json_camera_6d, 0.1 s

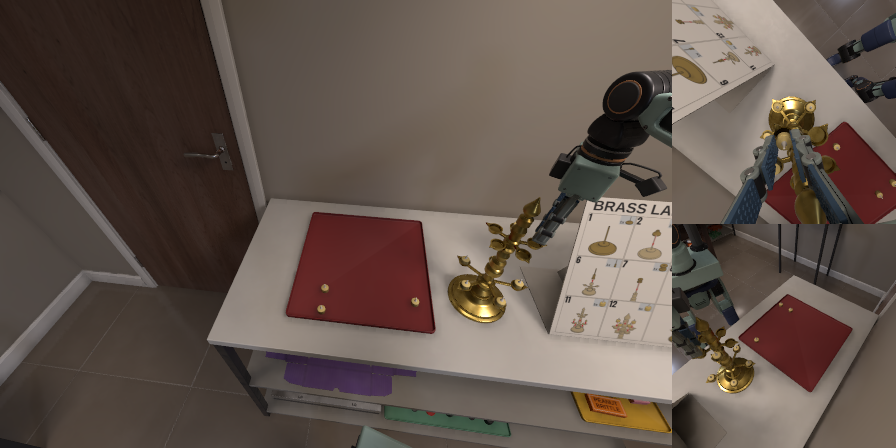R 445 15 609, 0 71 70, -60 56 -57, 21. Camera 728, 0 -71 -70
{"arm": {"position": [0.445, 0.015, 0.609], "rotation": [0.799, 0.422, -0.428, -0.601, 0.559, -0.571], "gripper": 0.021}}

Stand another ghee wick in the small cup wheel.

{"arm": {"position": [0.445, 0.017, 0.611], "rotation": [0.800, 0.422, -0.428, -0.601, 0.559, -0.572], "gripper": 0.020}}
